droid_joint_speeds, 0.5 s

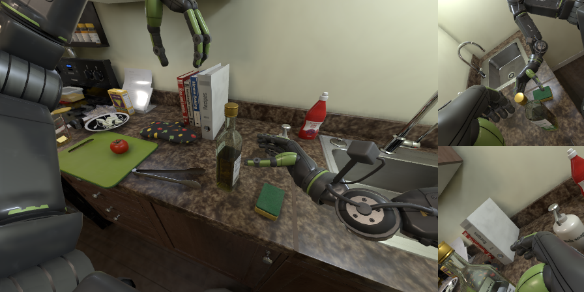R joints 132 33 -133 139 -11 -48 -146, 411 40 184, 13 97 -19, 99 -12 2, 94, tips 15 -8 124, 21 101 125, 4 102 125, -13 102 122, -28 101 104. L joints 130 44 -78 68 135 -107 -31, 400 223 377, -1 -1 -100, -16 99 -1, 56, tips 15 -11 124, 21 -82 125, 4 -82 125, -13 -83 121, -28 -85 109. Torso joints 356. Head 20 38. Camera 103 31 422, 74 27 -62, 34 -94 0

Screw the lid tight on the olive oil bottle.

[0.20, 0.34, -0.12, -0.02, -0.06, 0.38, -0.02, 0.01, 0.000, 0.000, 0.000, 0.000, 0.000, 0.000, 0.000, 0.000, 0.000, 0.000, 0.000, 0.000, 0.000, 0.000, 0.000, 0.00, 0.00, 0.00, 0.00, 0.00, 0.00, 0.00, 0.41, 0.000, 0.000, 0.000, 0.000, 0.000, 0.000, 0.000, 0.000, 0.000, 0.000, 0.000, 0.000, 0.000, 0.000, 0.000, 0.000, 0.00, 0.00]
